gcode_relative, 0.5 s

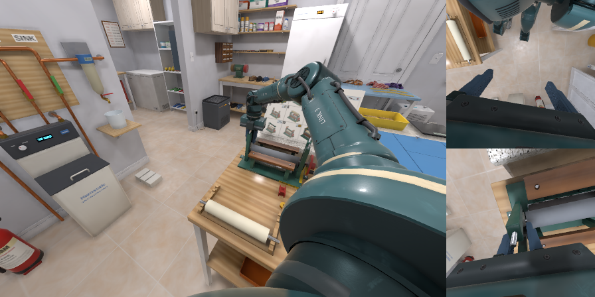R 513 -564 123, 1 0 -100, -92 -38 0, 24. L 260 124 418, 0 0 -100, 0 100 0, 110. Base. Head -39 34. Camera 98 -55 510, 64 -51 -57, -62 -78 0

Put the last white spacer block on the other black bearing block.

T1 G91 G1 X0.0 Y-0.3 Z0.4 A-0.1 B-0.1 C0.0 S39.4
